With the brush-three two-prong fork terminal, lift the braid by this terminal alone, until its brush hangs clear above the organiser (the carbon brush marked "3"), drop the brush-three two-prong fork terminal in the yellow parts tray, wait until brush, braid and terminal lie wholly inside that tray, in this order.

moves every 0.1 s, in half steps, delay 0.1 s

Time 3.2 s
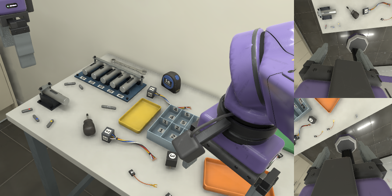C539 R534584302500600500566500425094e527511221 L437568365500600500566500425094e425488286

hold
B505500496
B518500488
B534499477
R512506505 B544499470
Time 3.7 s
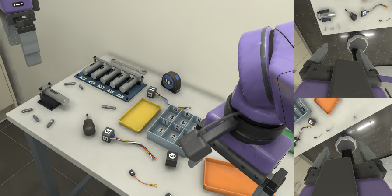C539 R540582303501600500563500423094e532511222 L445567368501600501564500423094e433488290

L515506507 B544499471
B534499477
B518500487
R483490490
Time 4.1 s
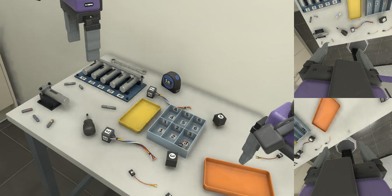C539 R561585306499600499558500418094e543511224 L471569378499600499558500419094e449488299

L477492488
hold
hold
hold
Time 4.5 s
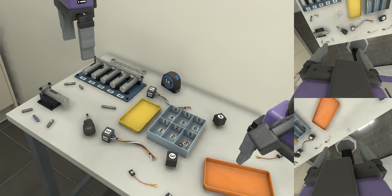C539 R557583304501600500558500419094e543511224 L466567376501600500558500419094e448488299

hold
hold
hold
hold
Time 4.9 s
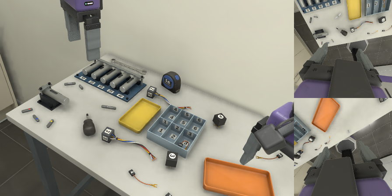C539 R558584305500600500558500419094e543511224 L468568377500600500558500419094e448488299

hold
hold
hold
L514504495500496500460
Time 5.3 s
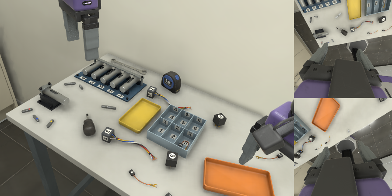C539 R559584305500600500558500419094e543511224 L468568377500600500558500419094e448488299

L533510493500494500460
L565522488500490500460
L594534484500486500473
L614544480500484500500
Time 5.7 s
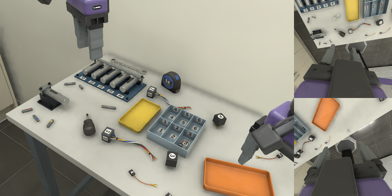C539 R558583305500600500558500419094e543511224 L477571375500600500562500422034e453490299

L620548480500484500500
L620550478500484500500
L620554478498484500500e548532524
L618558478498482500500e539530536
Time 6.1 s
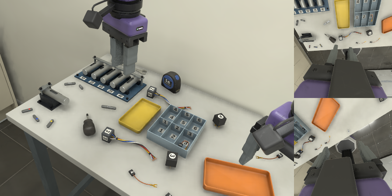C539 R558584305500600500558500419094e543511224 L497579372499600500570501428034e463495301

L616564480500482500500e532532545
L614568480500484498500e538538544
L610574482500484498500e542546544
L604580481500484498500e546556542
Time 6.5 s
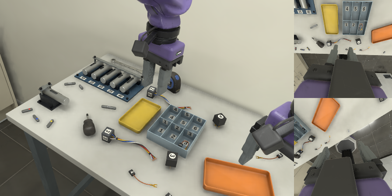C539 R558584305500600500558500419094e543511224 L517591368498600499576501435034e470502309

L598586483500484498500
L588594486500484498500
L573598488500484498500
L553588493500486500500
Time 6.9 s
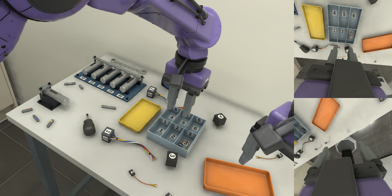C539 R558584305500600500558500419094e543511224 L532606366499600498582500443034e479514314

L533568495500488500500
L516548497500492498500e513528517
L506534499e503514516
L500522500e499506514
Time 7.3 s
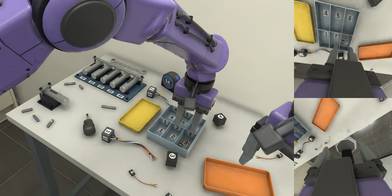C539 R558584305500600500558500419094e543511224 L537616365499600498585500448034e482520317

L498514502e499504508
Le500502504
L500502500
hold
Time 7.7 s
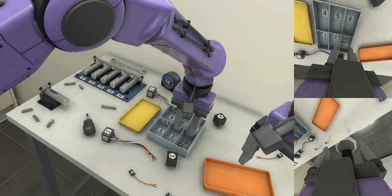C539 R558584305500600500558500419094e543511224 L536618365499600498585500448034e482521318

hold
L495508492
L489518483
L488528479
L489532483
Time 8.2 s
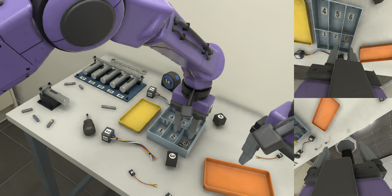C539 R558584305500600500558500419094e543511224 L535621363499600498585500448034e483520317

L493538489
L496542496
L500542498
L502536500
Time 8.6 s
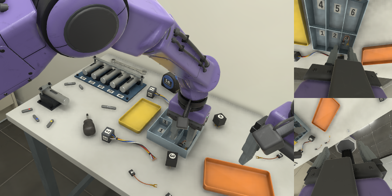C539 R558584305500600500558500419094e543511224 L534627362499600498585500448034e484523318

L502528498
L502520498
hold
hold
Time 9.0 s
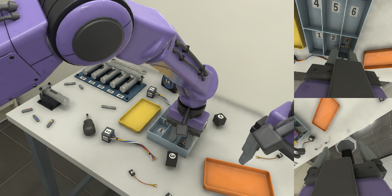C539 R558584305500600500558500419094e543511224 L535631361499600498585500448034e485526318

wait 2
L500502500
L500506500
L500510500
L500512500
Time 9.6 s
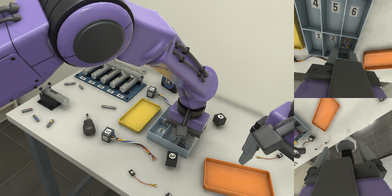C539 R558584305500600500558500419094e543511224 L535632361499600498585500448034e485526318

L500510500
L500510500
L500500500
hold
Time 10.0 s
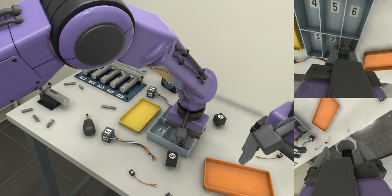C539 R558583305500600500558500419094e543511224 L535633361500600498585500448034e485527319

hold
hold
hold
hold
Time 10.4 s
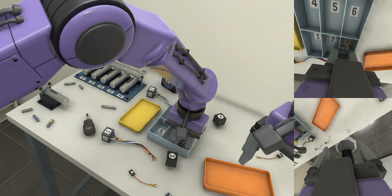C539 R558584305500600500558500419094e543511224 L535633361499600498585500448034e485527319

hold
L500502498
hold
L500502498500500500497
hold
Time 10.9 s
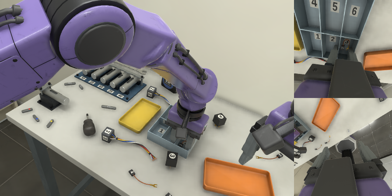C539 R558584305500600500558500419094e543511224 L535633361499600498585500448031e485527319

L500500500502500500497
hold
hold
hold
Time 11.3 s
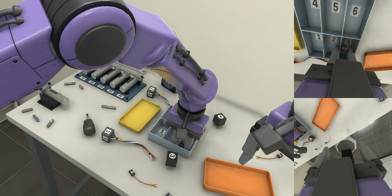C539 R558584305500600500558500419094e543511224 L535633361499600499585500448028e486527318

L500498500
L500488500
L500476500
L500456500
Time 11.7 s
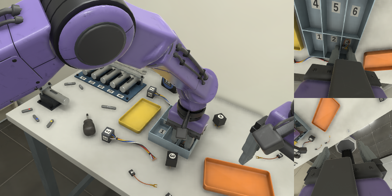C539 R558584305500600500558500419094e543511224 L535632361499600499585500448028e485526318

L500442500
L506442501
L512452503
L520468504
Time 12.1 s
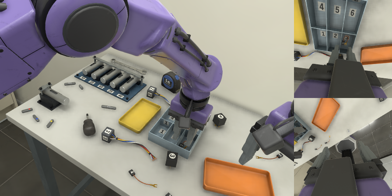C539 R558584305500600500558500419094e543511224 L536623361499600499585500448028e483521316

L524480506
L518490506
L510496503
hold
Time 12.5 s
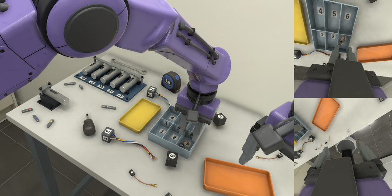C539 R558584305500600500558500419094e543511224 L539620362499600499585500448028e484522317

L500500500500500500478
hold
hold
hold
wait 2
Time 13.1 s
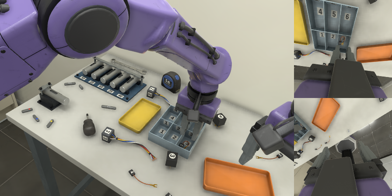C539 R558584305500600500558500419094e543511224 L539620362499600499585500448001e484522317

hold
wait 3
L499508492
L495516486498498500500
L495524484498496500500
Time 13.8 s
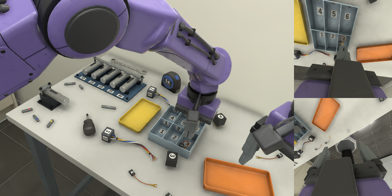C539 R558584305500600500558500419094e543511224 L539621361499600499585500448002e484522317

L495530486498494502500
L499534490e503514512
L501538494
L502536498
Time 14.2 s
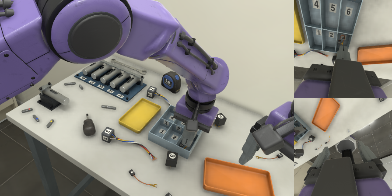C539 R558584305500600500558500419094e543511224 L538627359498600498587500450002e485524318

L502532498
L502524498
L502518498
L502512500
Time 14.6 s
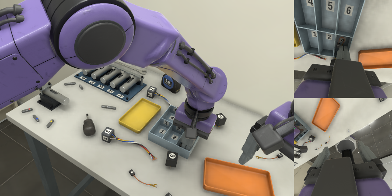C539 R558584305500600500558500419094e543511224 L539631359498600498587500450002e486527319

L500508500
L500506500
hold
hold
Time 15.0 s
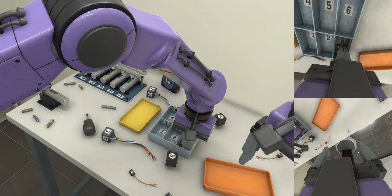C539 R558584305500600500558500419094e543511224 L539633359498600498587500450002e486528319

hold
L496500502
L494500503500500500508
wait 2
L500504500
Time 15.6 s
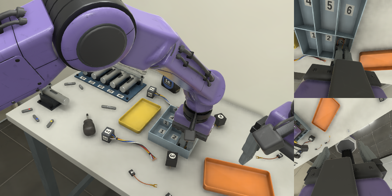C539 R558584305500600500558500419094e543511224 L538633360499600498587500450009e486528319

L500508500
hold
hold
L500506500500500500500
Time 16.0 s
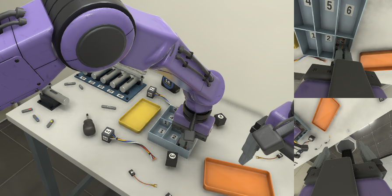C539 R558584305500600500558500419094e543511224 L538633360499600498587500450009e486528320

hold
hold
L500506500500500500497
L500508500
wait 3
